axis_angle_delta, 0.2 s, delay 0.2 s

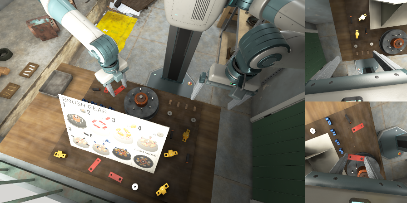R 566 -241 135, 0 0 -100, -88 47 -1, 63. L 580 162 275, 0 0 -100, 0 -100 0, 128. Base. Camera 867 -1 746, -42 -9 -90, -28 96 3

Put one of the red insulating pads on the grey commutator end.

right position: -0.2 6.0 -1.2; rotation: 0.01 0.01 1.00 26.4; gripper: 5.3
left position: 0.1 0.1 0.0; rotation: -0.73 -0.69 0.02 0.1
base: 0.0 0.0 0.0
